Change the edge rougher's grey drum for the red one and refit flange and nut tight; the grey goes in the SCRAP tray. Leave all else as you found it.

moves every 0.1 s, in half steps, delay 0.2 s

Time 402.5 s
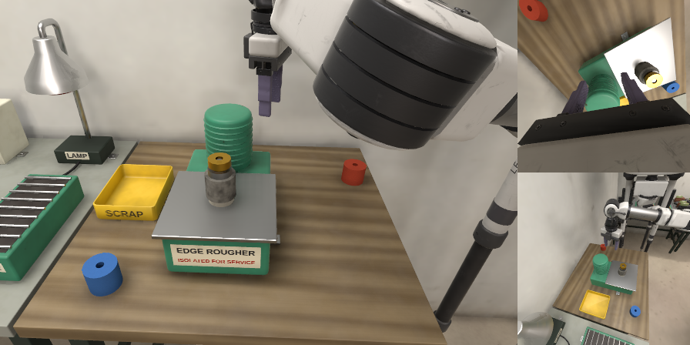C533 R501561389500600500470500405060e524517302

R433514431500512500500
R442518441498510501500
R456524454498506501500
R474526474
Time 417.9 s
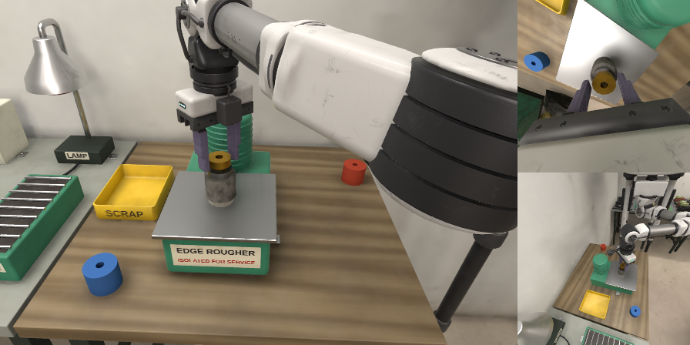C533 R483576369499600500593500537048e530524291

R500502500499618498500e496526499
R500500500499618498500
R500500500500616500500
R500502500500616500500
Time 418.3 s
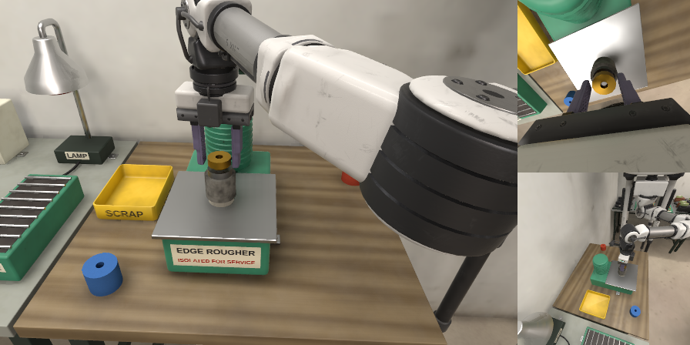C533 R483576369500600500594500465048e529528292

R500502500500618500500
R500500500500618500500
R500500500500618500500
R500500500500616500500
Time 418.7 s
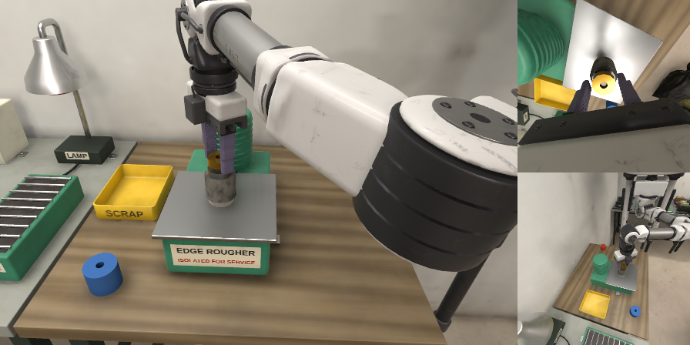C533 R483576369500600500536500407048e528531292

R500502500500616500500e502488499
R500502500500610500460
R500500500500572500460
R500500500500528500460
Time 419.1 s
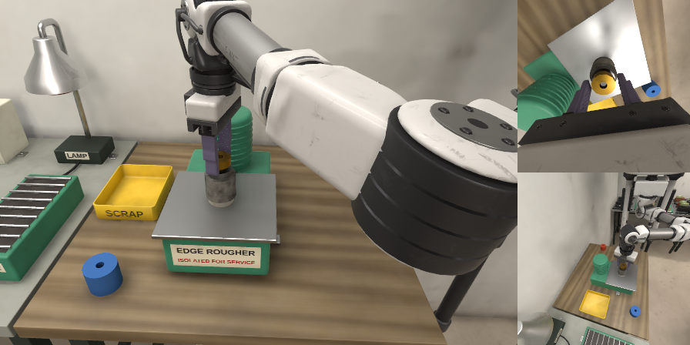C533 R483577369500600500449500414048e528530291

hold
hold
R500500500500500500461
R500500500500492500500
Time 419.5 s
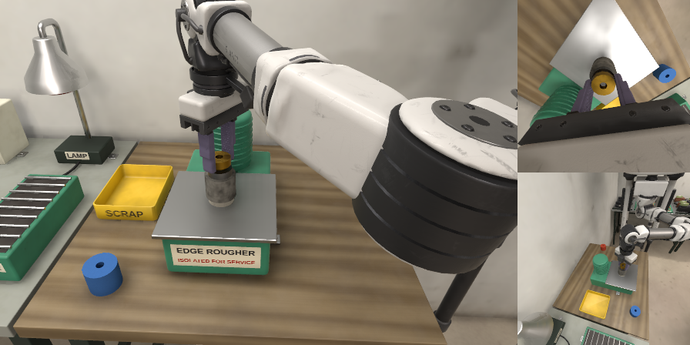C533 R483577369500600500445500417036e528531292

R500498500500452500500
R500498500500410500500
R500498500500386500500
R500498500500382500500
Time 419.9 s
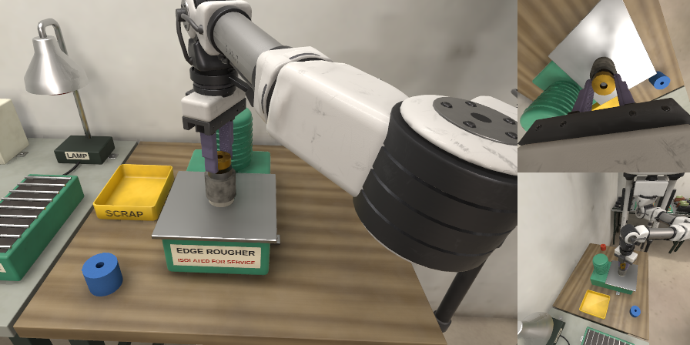C533 R483577369500600500474500403036e529530291

R500498500500382500500
R500496500500382500500
R500496500500382500500
R500496500500382500500
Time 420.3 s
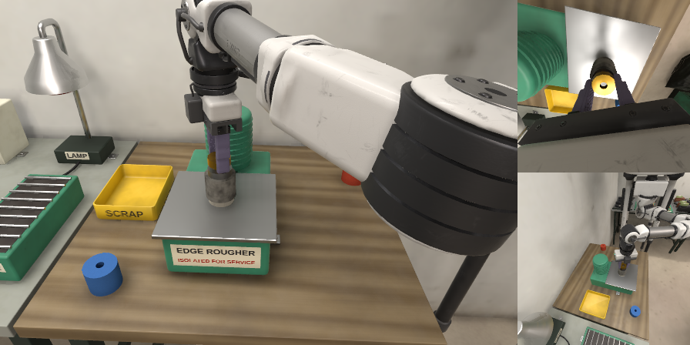C533 R483577369500600500556500417036e529526291

R500496500500382500500
R500496500500382500500
R500496500500384500500
R498496501500384500500
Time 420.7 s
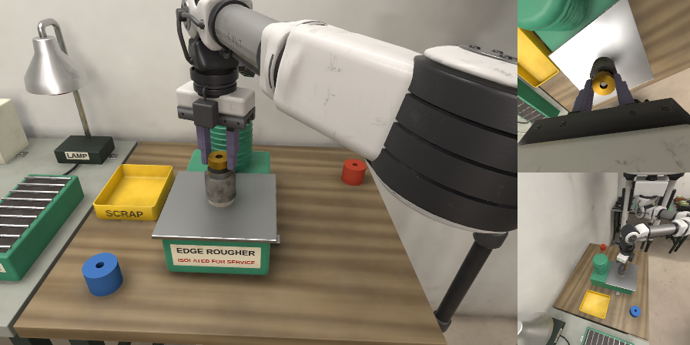C533 R483577369500600500599500487036e530521291

R498494501500382500500
R498494501500382500500
R498494501500382500500
R498494501500382500500
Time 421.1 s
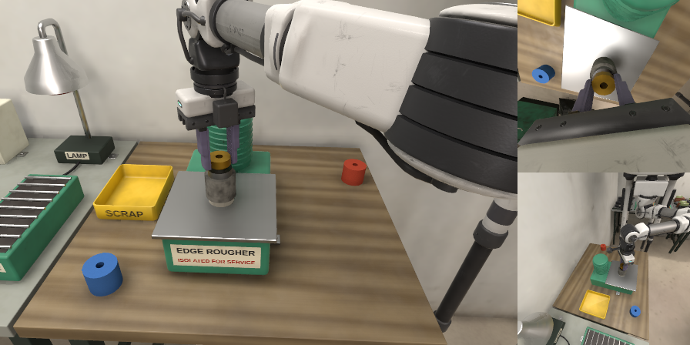C533 R483577369500600500569500573036e531516292

R498494501500382500500
R498494501500382500500e504474507
R498492501500382500500e501496502
R498492501500382500500e501494502
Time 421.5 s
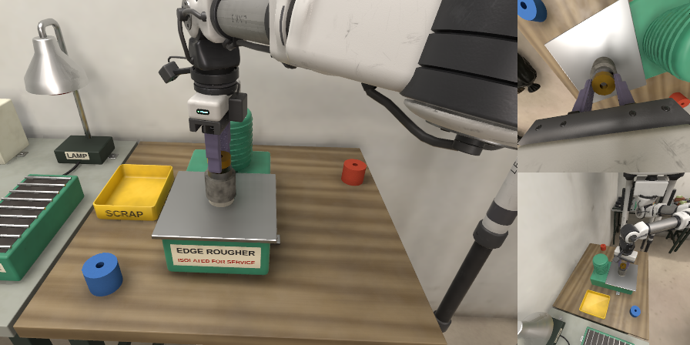C533 R483577369500600500501500600036e533510293

R498492501500382500500e498504501
R498492501500382500500e498502501
R498492501500382500500e503488503
R498492499500382500500e502492501
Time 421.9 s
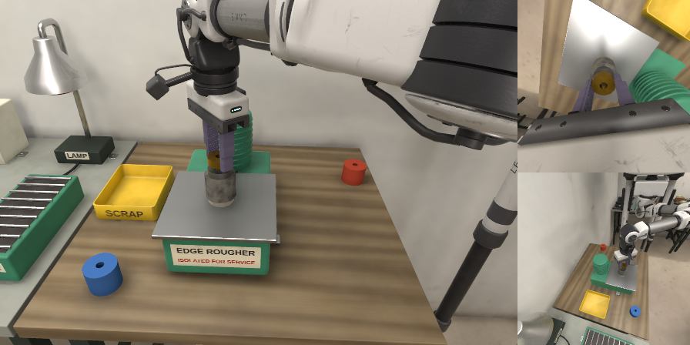C533 R483576369500600500426500567036e532511293

R498492499500382500500e500500500
R498490499500390500500e501494502
R498490501500428500500
hold
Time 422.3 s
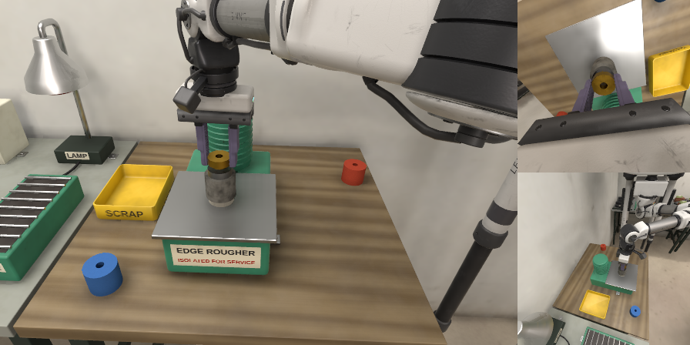C533 R483576369500600500400500491036e533509293

hold
R499490498500500500500
hold
R499490498500500500512
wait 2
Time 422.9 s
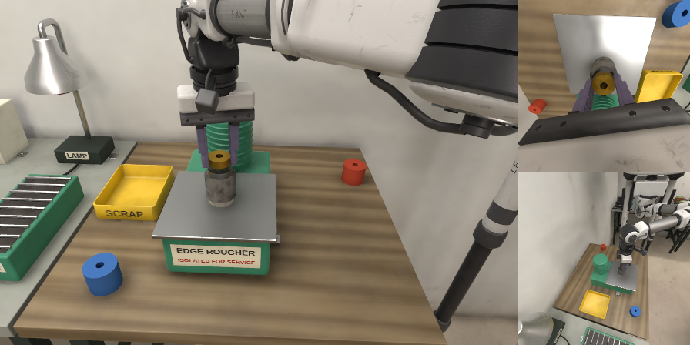C533 R483576369500600500402500478036e533509294

hold
hold
hold
R501502502500510500500
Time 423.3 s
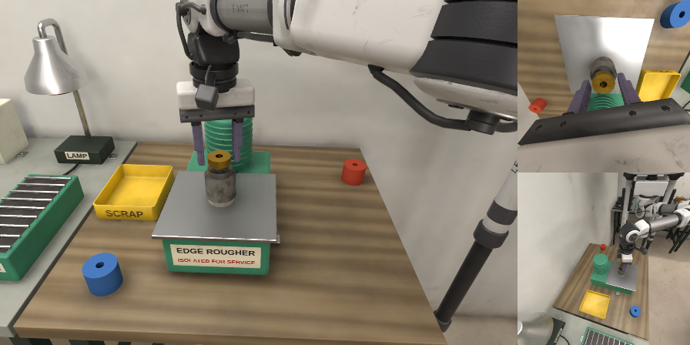C533 R483575369500600500402500478048e533508294

R501502502500548500500
R500502500500590500500
R500502500500612500500
R500500500500616500500
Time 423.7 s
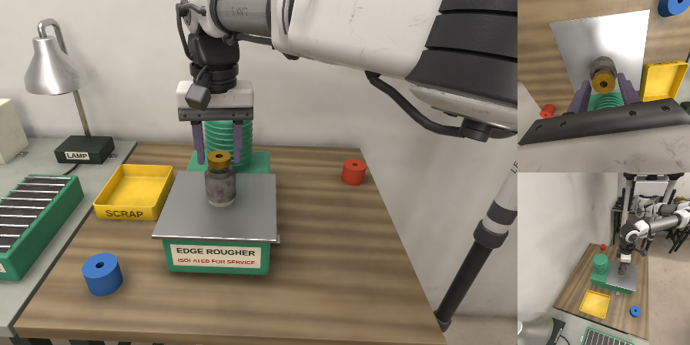C533 R483575369500600500401500511048e532511293

R500500500500618500500
R499500498500618500500
R500500500500618500500e493534496
R500502500500616500500
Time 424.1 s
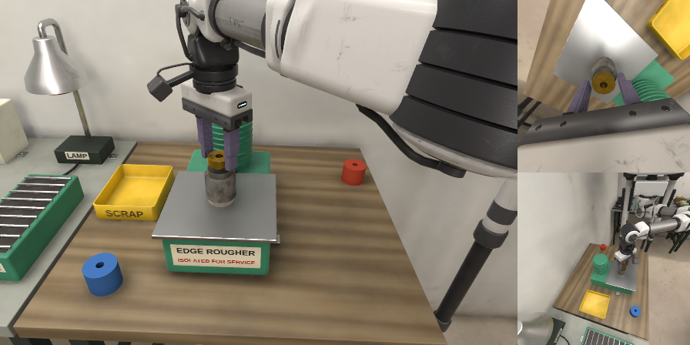C533 R483575369500600500451500587048e531516292

R500502500500616500500
R500500500500618500500
R500500500500618500500
R500502500500618500500
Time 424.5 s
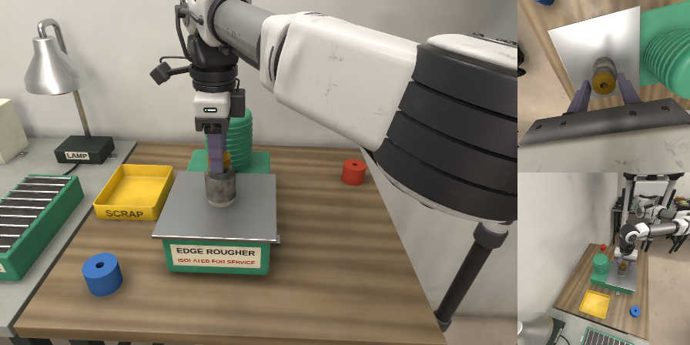C533 R483576369500600500533500595048e530522292

R500502500500618500500
R500500500500616500500
R500500500500616500500
R500500500500618500500
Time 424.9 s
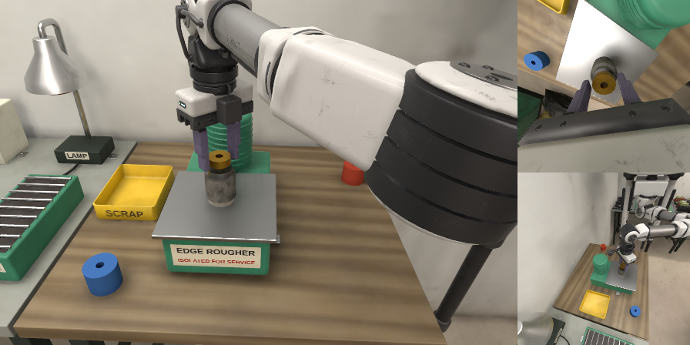C533 R483576369500600500588500548048e529526291

R500502500500618500500
R500500500500618500500e496522501
R500500500499616498500
R500502500499616498500
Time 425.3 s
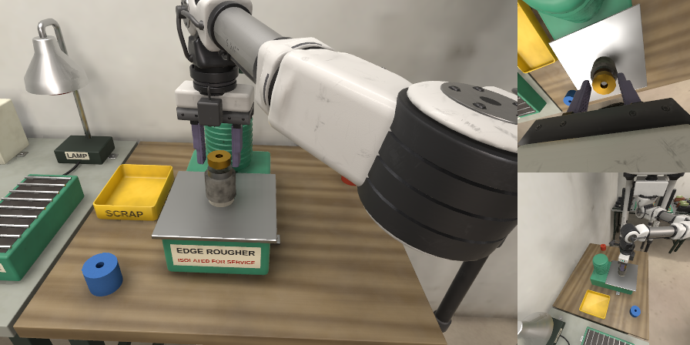C533 R483576369500600500594500466048e529529291

R500502500500618500500
R500500500500618500500
R500500500500618500500e502484499
R500500500500618500500
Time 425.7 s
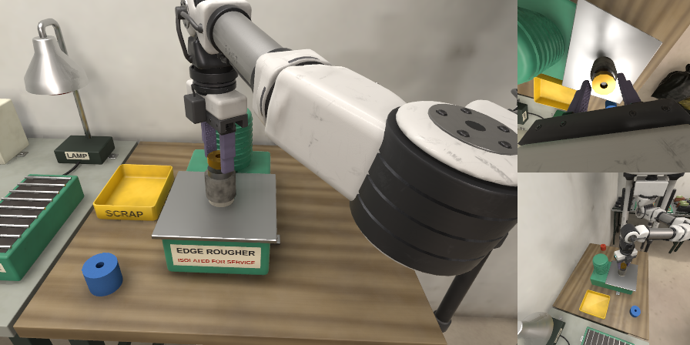C533 R483576369500600500537500407048e528532292

R500500500500616500500
R500502500500608500460
R500502500500570500460
R500500500500528500460
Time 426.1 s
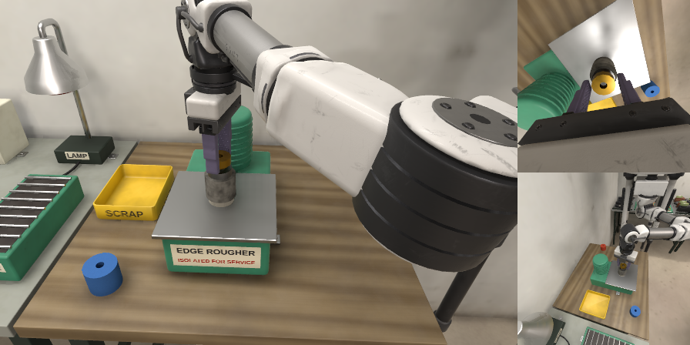C533 R483576369500600500457500410048e528531292

hold
R500500500500500500462
hold
R500500500500492500500
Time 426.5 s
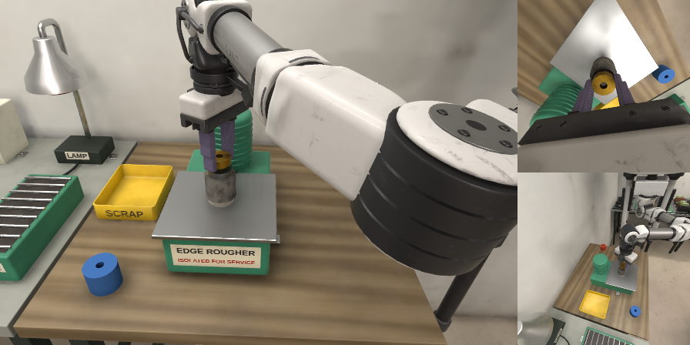C533 R483576369500600500446500416036e528532292

R500500500500454500500
R500498500500410500500
R500498500500388500500
R500498500500384500500
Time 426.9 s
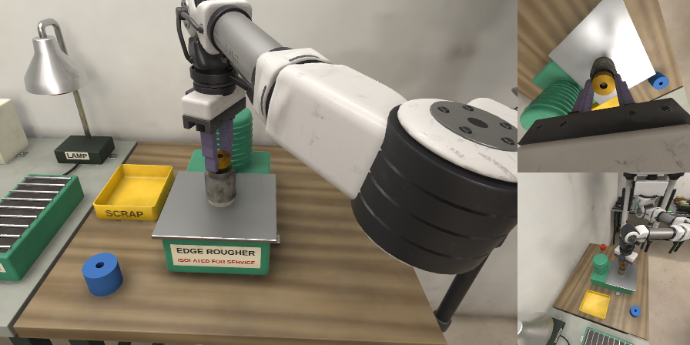C533 R483576369500600500486500401036e528530292

R500498500500382500500
R500498500500382500500
R500498500500382500500
R500496500500382500500
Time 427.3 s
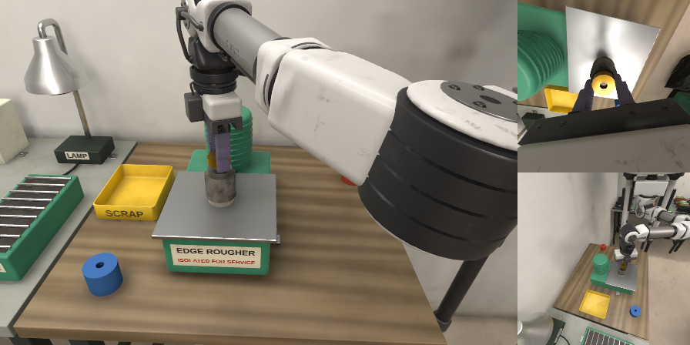C533 R483576369500600500564500423036e529527291

R500496500500382500500
R500496500500384500500
R498496501500384500500
R498496501500382500500
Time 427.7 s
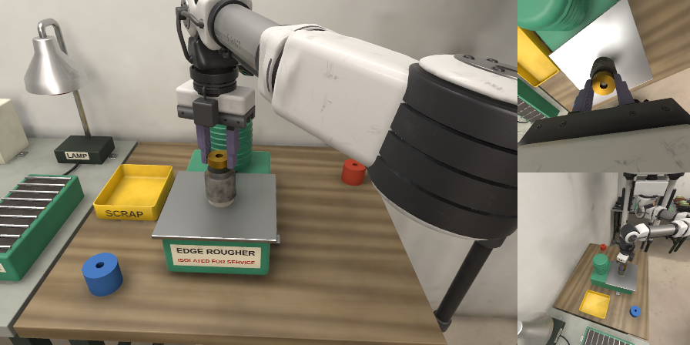C533 R483576369500600500600500497036e530523291

R498496501500382500500
R498494501500382500500
R498494501500384500500
R498494501500384500500
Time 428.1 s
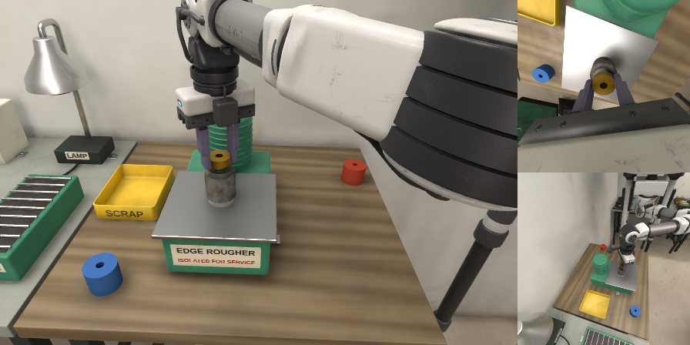C533 R483576369500600500576500565036e531518292

R498494501500382500500
R498494501500382500500
R498494501500382500500
R498494501500382500500e501492504
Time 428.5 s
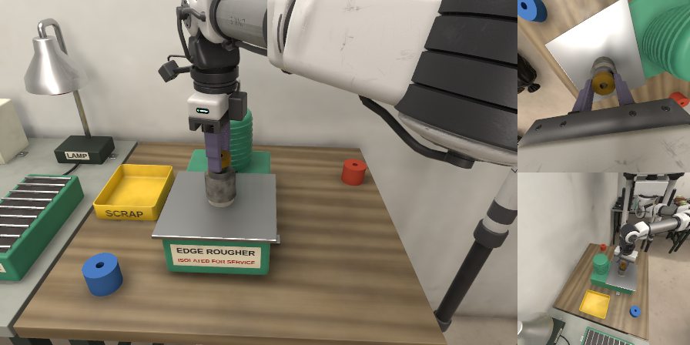C533 R483576369500600500491500600036e532511293

R498492501500382500500e498506501
R498492501500384500500e501494504
R498492501500384500500e501496502
R498492501500382500500e498502501
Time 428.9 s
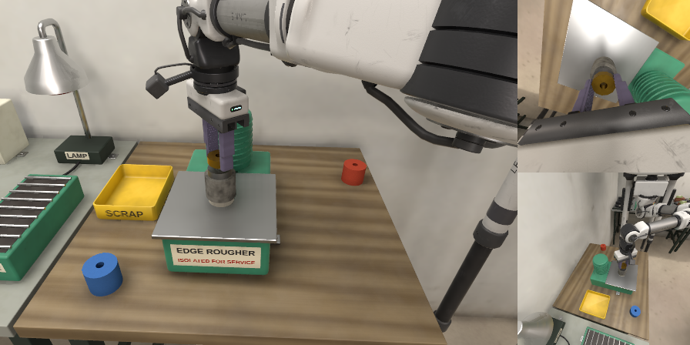C533 R483576369500600500426500568036e533510293

R498492499500382500500e501490504
R498492501500390500500e505474509
R498492501500430500500
R500492500500472500500
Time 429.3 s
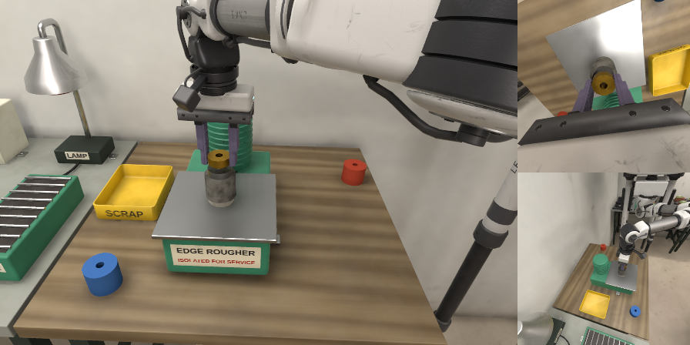C533 R483576369500600500400500492036e533508294

hold
hold
R500492500500500500512
hold
hold
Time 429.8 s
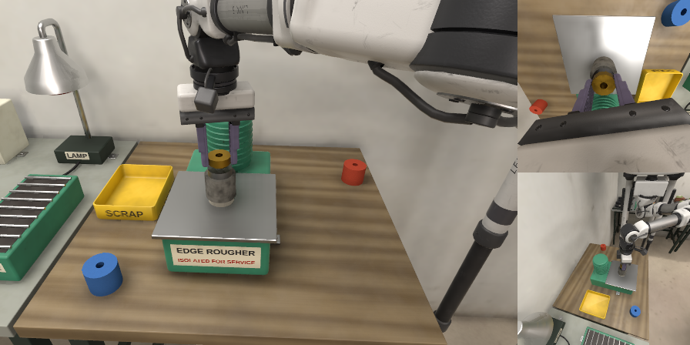C533 R483576369500600500402500479036e533507294

hold
R499502498499508498500
R499502498500550500500
R500500500500594500500
